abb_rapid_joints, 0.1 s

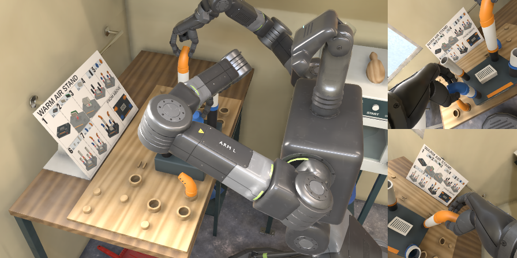R joints 90 62 -49 109 77 -98 39, 465 -306 364, 0 3 -100, 100 4 0, 24, tips 16 28 124, 22 68 125, 5 65 125, -10 43 55, -22 42 51. L joints 116 3 -87 112 77 -96 106, 354 -94 292, 1 0 -100, -100 3 -1, 25, tips 16 -26 124, 24 -66 125, 7 -66 125, -10 -43 56, -22 -42 51. Torso joints 278. Base. Camera 90 770 1009, 23 -72 -65, -95 -31 0
T_ROB_R: MoveAbsJ [89.6,61.9,-49.2,109.3,76.6,-97.6,39.0], vmax, fine, tool0;
T_ROB_R: g_MoveTo 23.8;
T_ROB_R: Set_thumb [15.6,27.7,124.0];
T_ROB_R: Set_index [22.5,67.6,125.2];
T_ROB_R: Set_middle [5.3,65.4,124.9];
T_ROB_R: Set_ring [-10.1,43.3,55.4];
T_ROB_R: Set_little [-21.8,41.5,50.7];
T_ROB_L: MoveAbsJ [115.6,2.7,-87.0,111.9,76.6,-96.5,106.4], vmax, fine, tool0;
T_ROB_L: g_MoveTo 25.1;
T_ROB_L: Set_thumb [16.3,-26.0,124.2];
T_ROB_L: Set_index [24.0,-66.3,125.2];
T_ROB_L: Set_middle [7.0,-65.9,125.4];
T_ROB_L: Set_ring [-9.8,-42.9,56.1];
T_ROB_L: Set_little [-21.8,-41.8,50.9];
Set_torso [277.6];
Set_base [0.0,0.0,0.0];

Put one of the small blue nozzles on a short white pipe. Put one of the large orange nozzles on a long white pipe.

T_ROB_R: MoveAbsJ [89.4,62.0,-49.3,109.4,76.5,-97.5,39.1], vmax, fine, tool0;
T_ROB_R: g_MoveTo 8.9;
T_ROB_R: Set_thumb [20.1,62.8,108.1];
T_ROB_R: Set_index [20.3,45.4,117.2];
T_ROB_R: Set_middle [5.2,48.8,117.8];
T_ROB_R: Set_ring [-10.2,43.6,55.2];
T_ROB_R: Set_little [-21.2,41.1,51.0];
T_ROB_L: MoveAbsJ [115.1,2.6,-87.5,112.1,76.0,-96.2,106.7], vmax, fine, tool0;
T_ROB_L: g_MoveTo 10.3;
T_ROB_L: Set_thumb [19.6,-62.9,109.1];
T_ROB_L: Set_index [20.7,-47.6,118.2];
T_ROB_L: Set_middle [5.8,-48.1,118.0];
T_ROB_L: Set_ring [-10.0,-42.7,55.9];
T_ROB_L: Set_little [-21.3,-41.3,51.2];
Set_base [-0.2,-0.1,0.0];
